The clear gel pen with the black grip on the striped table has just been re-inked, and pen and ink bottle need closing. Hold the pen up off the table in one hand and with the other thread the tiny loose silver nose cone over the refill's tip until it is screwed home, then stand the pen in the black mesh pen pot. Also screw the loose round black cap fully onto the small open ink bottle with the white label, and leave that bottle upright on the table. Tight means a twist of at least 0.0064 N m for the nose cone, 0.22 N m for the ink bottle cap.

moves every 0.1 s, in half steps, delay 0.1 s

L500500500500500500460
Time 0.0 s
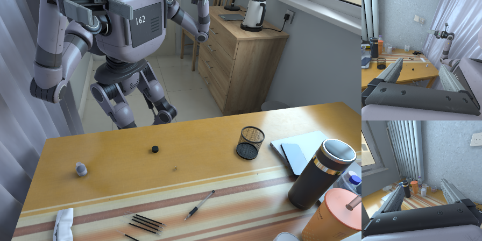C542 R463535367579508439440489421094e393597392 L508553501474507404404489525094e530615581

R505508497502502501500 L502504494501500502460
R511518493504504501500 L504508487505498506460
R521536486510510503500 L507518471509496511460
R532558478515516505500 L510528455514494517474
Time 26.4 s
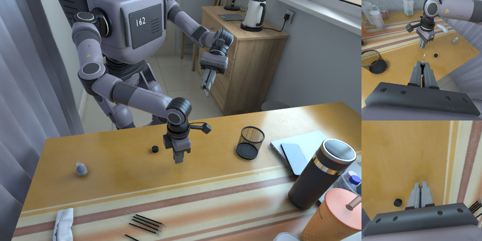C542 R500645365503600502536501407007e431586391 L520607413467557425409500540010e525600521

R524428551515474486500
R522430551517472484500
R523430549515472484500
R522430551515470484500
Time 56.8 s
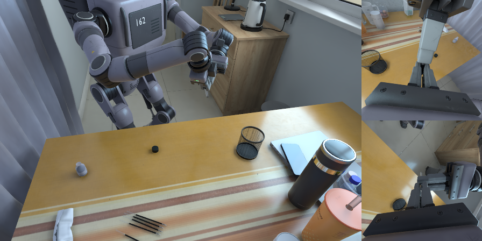C542 R521602412523582552538443573007e442582395 L520607413467557425409500540010e525600521

R500500500524582551500
R500500500524582551500
R500500500524582551500
R500500500524584551500
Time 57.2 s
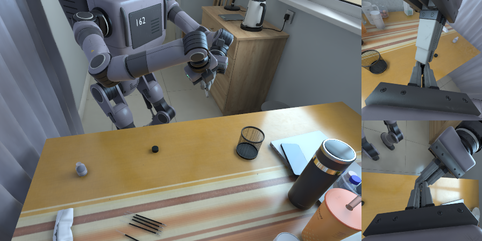C542 R521602412523582552590461522007e442581395 L520607413467557425409500540010e525600521

R500500500524584551500
R500500500524582553500
R500500500524582553500
R500500500524584551500
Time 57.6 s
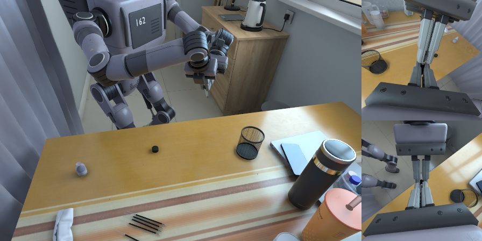C542 R521602412522583552591502458007e442580395 L520607413467557425409500540010e525600521

R500500500524584551500
R500500500524584551500
R500500500524584551500
R500500500524582553500
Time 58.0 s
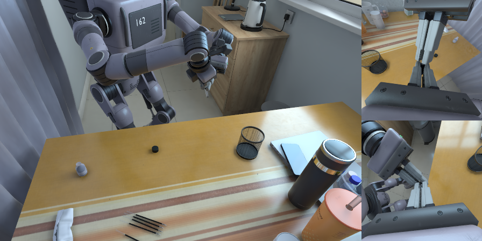C542 R521602413523582552540541418007e441579394 L520607413467557425409500540010e525600521

R500500500524582553500
R500500500524584553500
R500500500524584551500
R501500498524584553500
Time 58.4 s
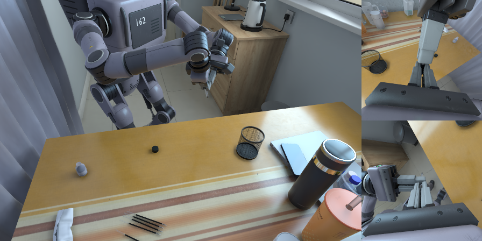C542 R521602413523582552467557425007e440578394 L520607413466557425409500541010e525600521

R501500498524584553500
R500502500524584553500
R500500500524582553500
R500500500524582553500
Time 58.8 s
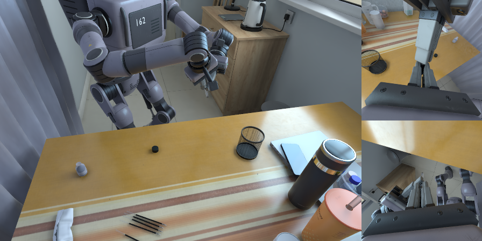C542 R521602412523582552412540475007e440576393 L520607413467557425409500541010e525600521

R500500500524584553500
R500500500524584553500
R500500500523578549500
R500500500514548529500
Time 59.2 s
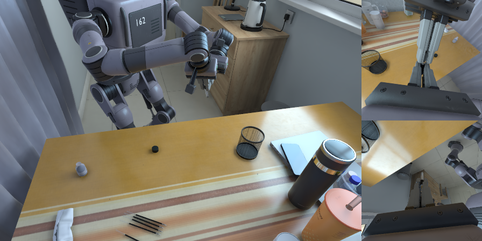C542 R521602412522582552407501538007e439575393 L520607413467557425409500540010e525600521

hold
hold
hold
L500500500500500500526
hold
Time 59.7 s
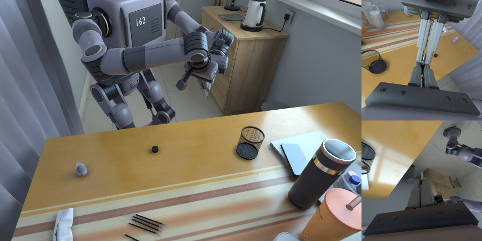C542 R521602412523582552414492550007e439575393 L520607413466557425409500541010e525599521

hold
hold
hold
hold
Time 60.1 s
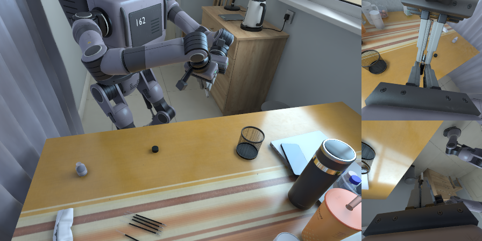C542 R521602412523582552414492550007e439575393 L520607413466557425409499541036e525599521

R499500498
R495500490498500499500
R491498476497498497500
R486496464495494496500
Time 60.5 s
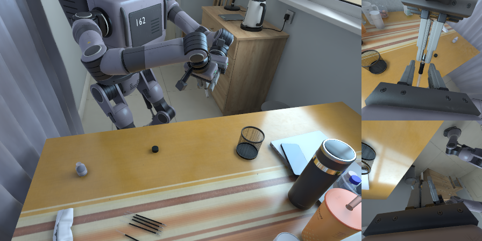C542 R520602411523582552414493550007e438574392 L520607413466557425409500541036e525599521

R488494457490488493500
R497490455481480486500
R510484461471468479500
R528480471461458471500
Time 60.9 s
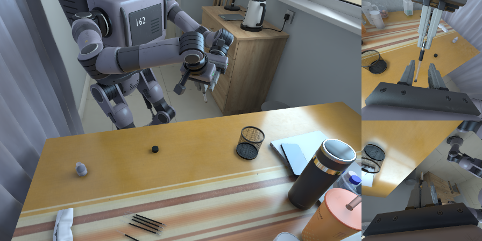C542 R519600401524586546408505539007e438571392 L520607413466557425409500541036e525600521

R541478477454450471500
R548478479450444472500
R549480482447442474500
R548484481446440477500
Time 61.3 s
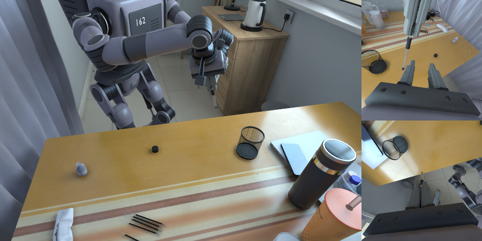C542 R528595396529592525405532493007e445566396 L520607413466557425409500541036e525600521

R548490481445440483500
R549494482445440488500
R552504480446442492500
R553514478447444494500
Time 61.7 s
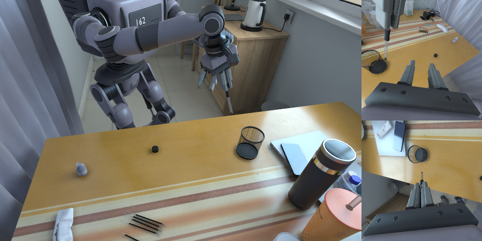C542 R539593392535594501425528440007e452562402 L520607413466557425409500541036e525599521

R549522482452452498500
R542524486462462501500
R530520490475474501500
R516512495485486500500
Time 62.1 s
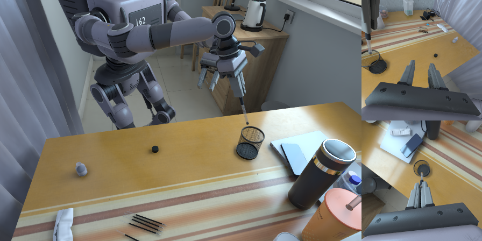C542 R549598388538591483451504413007e458563407 L520607413466557425409500541036e525599521

R505506497
hold
R500500500500500500500
hold
hold
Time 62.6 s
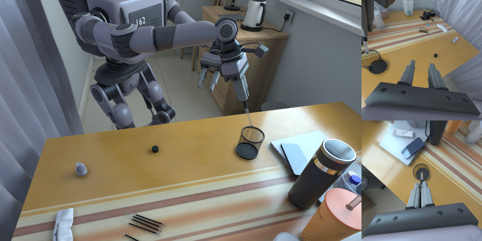C542 R551599388539590480455500411007e459563407 L520607413466557425409500541036e525599521

R502512499
R507526498
R512548495
R516566495
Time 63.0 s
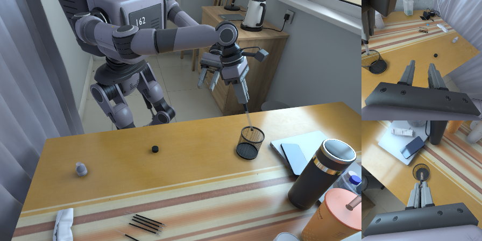C542 R552605387539590480455500411007e460566408 L520607413466557425409500541036e525599521

R519574493
R519574493500498500500
R516568495
R514560494
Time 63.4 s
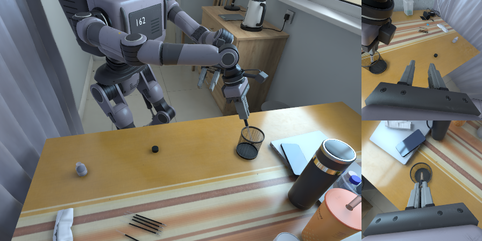C542 R556621386539590481455501410007e464574413 L520607413466557425409500541036e525599521

R510544495
R507530498
R504520499
R502512499500500500523
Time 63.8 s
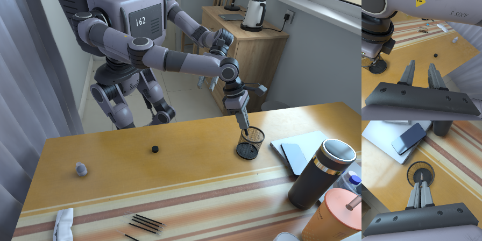C542 R558629385539590481455500410007e467577417 L520607413466557425409500541036e525599521

hold
hold
hold
hold
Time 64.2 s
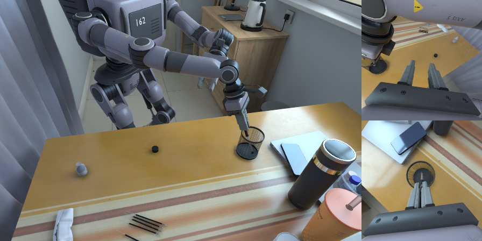C542 R558629385539590481456500410027e467577417 L520607413466557425409500541036e525599521

hold
hold
hold
R498492501
R493482502
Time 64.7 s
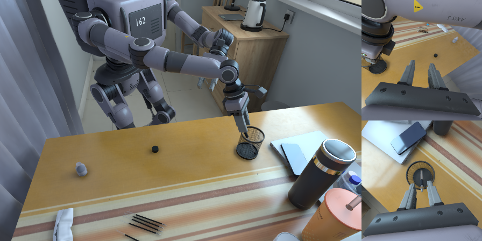C542 R558629385539590481455501410030e467577416 L520607413466557425409500541036e525600521

R486470504
R479460508498496501500
R470460508494486505500
R465466506493474508520
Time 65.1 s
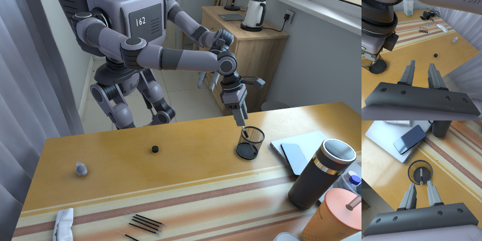C542 R553621386539590481460498408030e460574408 L520607413466557425409500541036e525600521

R458480502490460514500
R452492498485450516500
R451500496482444518500
R449506495483440520500
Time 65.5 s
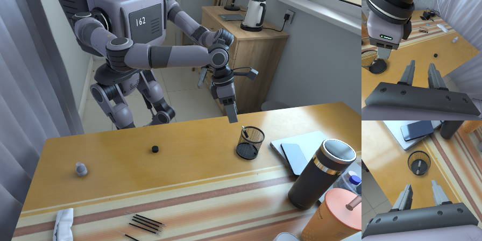C542 R543618386535592484496484401050e452572401 L520607413466557425409500541036e525600521

R447512496486440519500
R445516496486438519500
R445520496487438517500
R445520496487438517500
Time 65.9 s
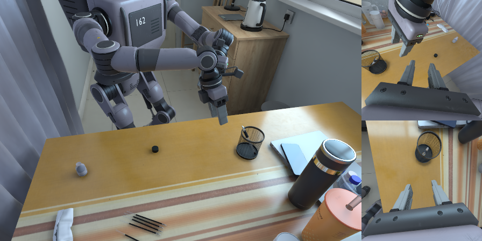C542 R531622385528595488544476413050e443573395 L520607413466557425409499541036e525600521

R445520494488438517500
R444520493488438517500
R441520495488436517500
R441520495491436516500
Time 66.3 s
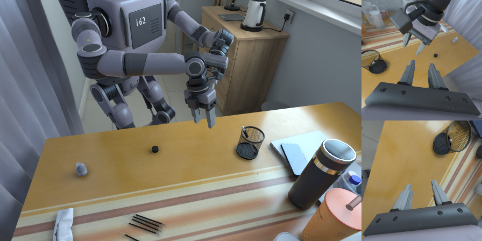C542 R518626384521597491582478447050e434573391 L520607413466557425409500541036e525600521

R439520494493436515500
R437518493494436513500
R435518495495436511500
R435518495497434511500
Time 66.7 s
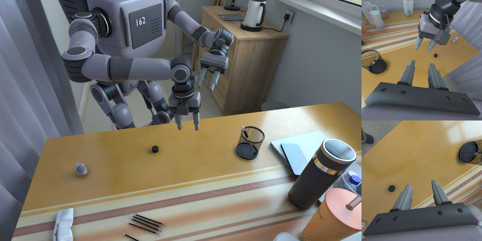C542 R504630383515599495599485493050e423575387 L520607413466557425409500541036e525599521

R433520492498434514500
R433520492496436513500
R437524495497438511500
R441528495498442512500e461500497
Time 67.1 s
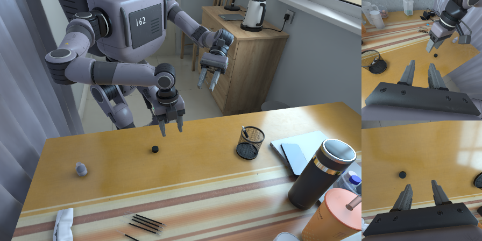C542 R489635381507600498591494541050e413576386 L520607413466557425409500541036e525600521

R447538494499448510500e471500498
R456546495500454508500
R466546496500466506500
R476542497501476504500
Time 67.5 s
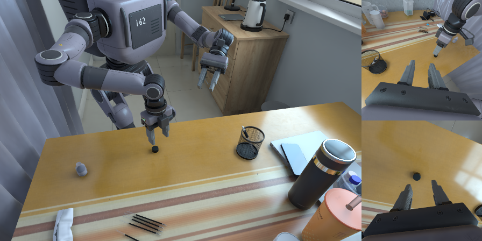C542 R479644380501600500572500570050e407577385 L520607413466557425409499541036e525600521

R488528498501484502500
R494514498
R498506499500498500500
hold
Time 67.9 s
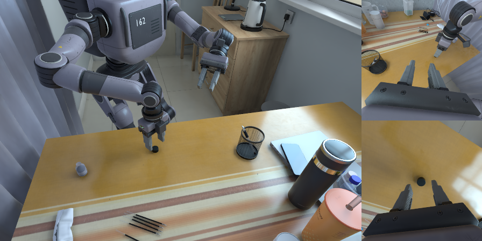C542 R477648380500600500566500575050e407578385 L520607413466557425409500541036e525600521

hold
R499506502
R498514501
R498524499
R498530499
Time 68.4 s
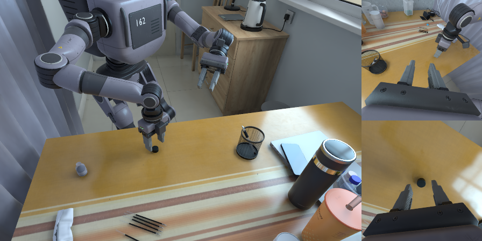C542 R477651380500600500566500575050e407579386 L520607413466557425409500541036e525600521

R499526502
R500516500
hold
hold
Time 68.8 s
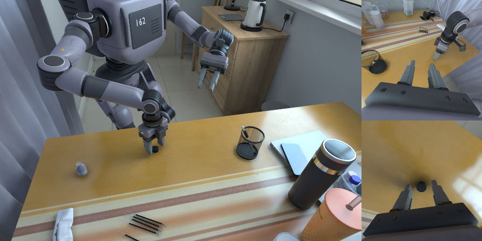C542 R477655380500600500566500575050e407581386 L520607413466557425409500541036e525600521

R500500500500500500460
R500500500500500500460
R500500500500500500460
R500500500500500500461
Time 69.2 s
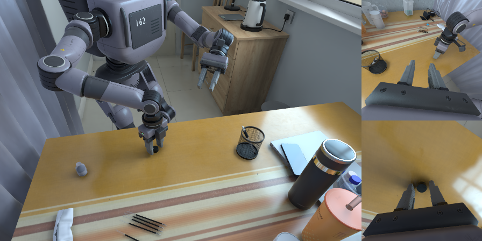C542 R477655380500600500566500575024e407581386 L520607413466557425409500541036e525600521

hold
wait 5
R500492500
R498480499
R496462499500502500500
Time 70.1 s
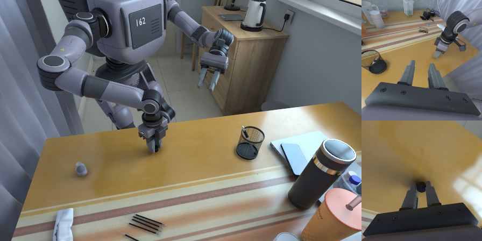C542 R476653380500600500566500575024e407580386 L520607413466557425409500541036e525600521

R490444497500504500500
R480434490500508500500
R467436484500510500500
R449452476500510500500
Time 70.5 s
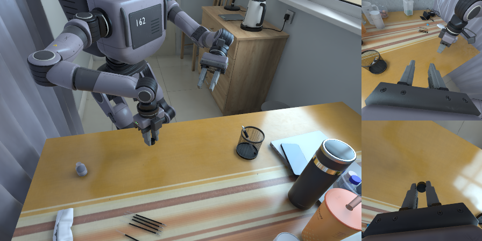C542 R472640378500600500570500571024e401576386 L520607413466557425409500541036e525600521

R433468467500510500500
R422482462502510501500
R417492458499510502500
R413496457499510502500
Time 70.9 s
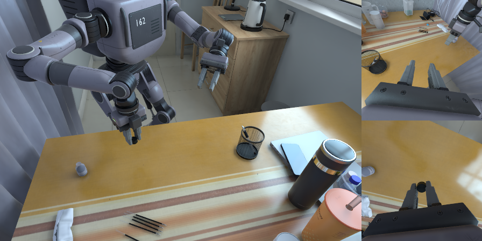C542 R455635370500600500576500565024e386574388 L520607413466557425409499541036e525600521

R413496457500510500500
R413496457500510500500
R413496457500510500500
R414496459499510502500
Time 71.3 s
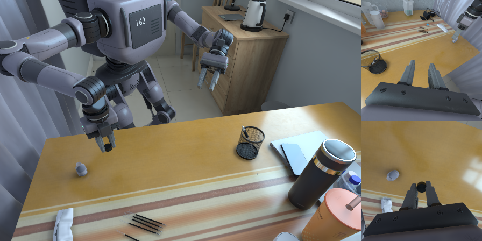C542 R436634360500600500581499559024e372573394 L520607413466557425409499541036e525600521

R420498461499508502500
R429500464500506500500
R440502471500504500500
R456502480
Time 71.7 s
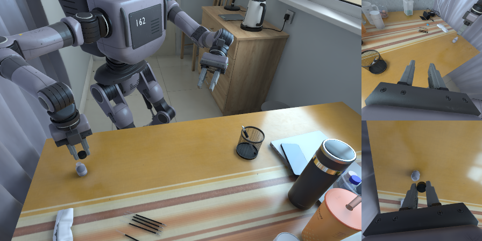C542 R420634352500600500583499555024e364572398 L520607413466557425409500541036e525600521

R474502488
R489502495
R497502497
hold
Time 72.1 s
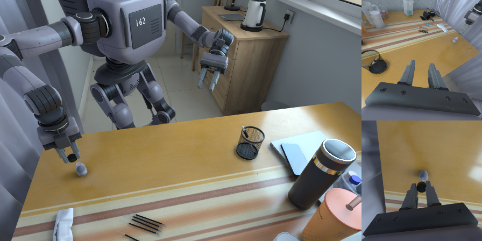C542 R416634351500600500583500555024e363572399 L520607413466557425409500541036e525600521

hold
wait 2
R503504505
R506510508
R505516510
